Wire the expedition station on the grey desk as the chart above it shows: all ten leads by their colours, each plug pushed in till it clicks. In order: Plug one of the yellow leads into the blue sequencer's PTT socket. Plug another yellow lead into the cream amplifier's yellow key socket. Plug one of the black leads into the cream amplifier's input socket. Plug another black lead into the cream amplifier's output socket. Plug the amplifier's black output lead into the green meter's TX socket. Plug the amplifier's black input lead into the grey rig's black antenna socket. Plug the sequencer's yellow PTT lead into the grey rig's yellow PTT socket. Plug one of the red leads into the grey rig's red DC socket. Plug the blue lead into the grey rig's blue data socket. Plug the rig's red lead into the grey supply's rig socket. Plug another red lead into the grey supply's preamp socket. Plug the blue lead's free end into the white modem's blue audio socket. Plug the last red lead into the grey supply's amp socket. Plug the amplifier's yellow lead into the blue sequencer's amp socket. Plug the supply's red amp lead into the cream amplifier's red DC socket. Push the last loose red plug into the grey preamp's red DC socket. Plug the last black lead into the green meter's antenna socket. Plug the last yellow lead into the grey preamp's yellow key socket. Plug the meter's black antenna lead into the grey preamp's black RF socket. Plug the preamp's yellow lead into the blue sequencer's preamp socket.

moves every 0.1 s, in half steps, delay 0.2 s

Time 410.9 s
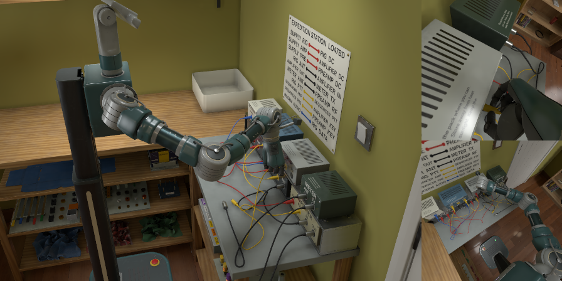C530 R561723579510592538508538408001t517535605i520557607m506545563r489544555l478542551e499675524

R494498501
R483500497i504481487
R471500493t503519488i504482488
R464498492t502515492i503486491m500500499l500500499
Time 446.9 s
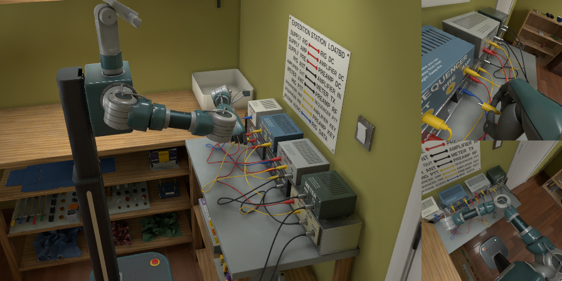C530 R534724632529595515523508403000t518535605i519556607m507545563r490543556l478542551e506669570

hold
Rt501509495
hold
hold
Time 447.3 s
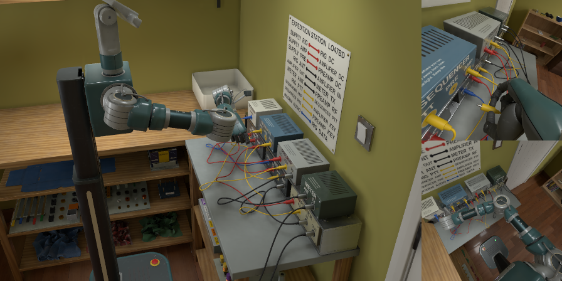C530 R535724633529595515522508403001t518535606i520556608m507545561r490543555l478543550e506669571

hold
hold
hold
R510498502500502500500
R524496505501504497500
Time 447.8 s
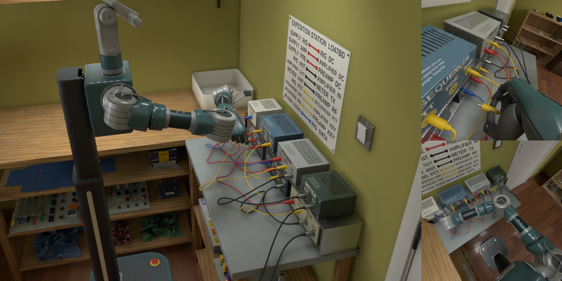C530 R535724633529595515522508403001t518535606i519556608m507545562r490543555l478543550e506669571

R538496507501504497500
R545496508499504498500
R540496506499504498500
R528496505501504497500
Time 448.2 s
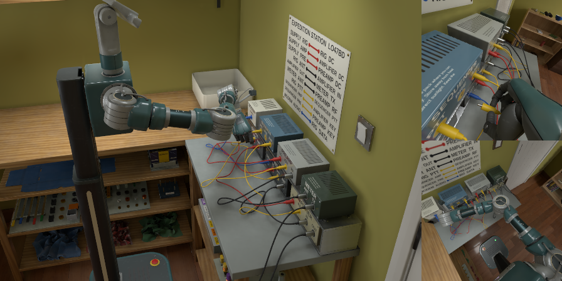C530 R542724633530594514520508402001t518535606i519556608m507545562r490543555l478543550e506668572

R512498503t502509495m500500501r500500501l501499501
hold
hold
R503500501
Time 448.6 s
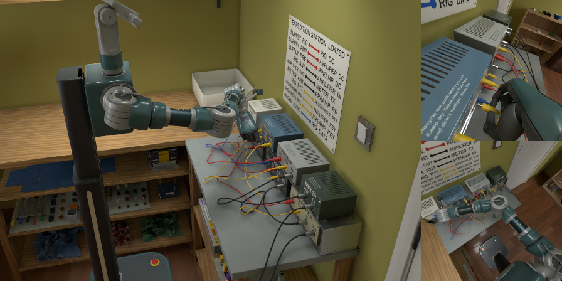C530 R547723634531594514518508402001t518535606i519556608m507545562r490543555l478542551e505667575

R507500501
R510500502
R511498504
R508498503
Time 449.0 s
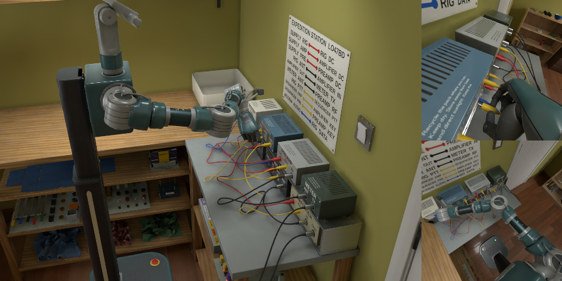C530 R548723634531594514518509402001t519535606i519556608m507545562r490543556l478542551e505667576

R505498502500502500500
Rt502511494i502489493
R501498502500500500500t502514493i502487492
Rt503516491i503485490
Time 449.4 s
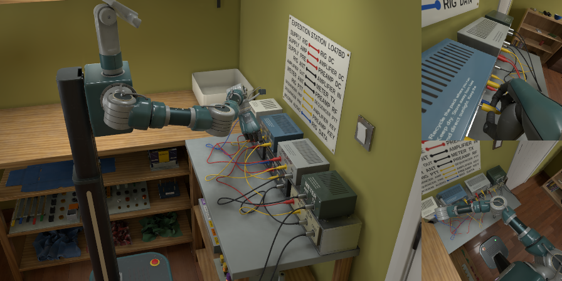C530 R550723635531594514517508402001t518535606i519556608m507545562r490543556l478542551e505667577

Rt503518490i504484489
Rt503521487i504481486
R505498502500504500500
R510498502500506500500t504522486i505480486
R512498503500508500500
